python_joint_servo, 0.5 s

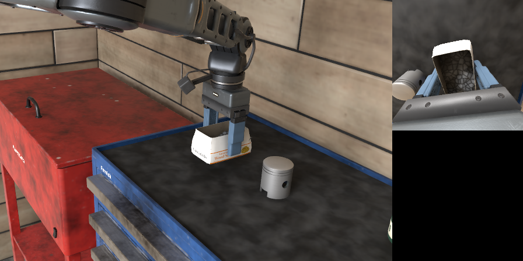R joints 109 91 -108 94 90 -72 31, 529 -520 1018, 0 0 -100, 72 70 0, 71. Torso joints 484. Camera -350 -598 1421, 91 14 -40, 17 -98 4
arm.servo_j([1.897, 1.581, -1.890, 1.634, 1.563, -1.253, 0.535])
arm.gripper.move(0.071)
torso.move(0.484)

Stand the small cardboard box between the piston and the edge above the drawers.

arm.servo_j([1.969, 1.739, -2.049, 1.750, 1.658, -1.077, 0.510])
arm.gripper.move(0.065)
torso.move(0.487)
